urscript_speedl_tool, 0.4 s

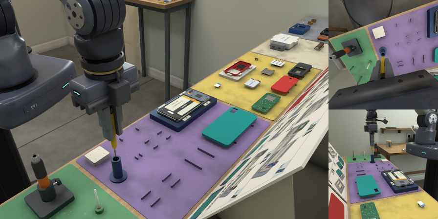R -101 325 421, 0 100 0, 66 0 75, 11. Base. Camera 449, -1 55 83, 100 1 0

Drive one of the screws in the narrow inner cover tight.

speedl(in_tool([0.008, 0.066, -0.025, 0.01, 0.01, -0.08]), a=5)
rq_move(255)
set_base([0.000, 0.000, 0.000])
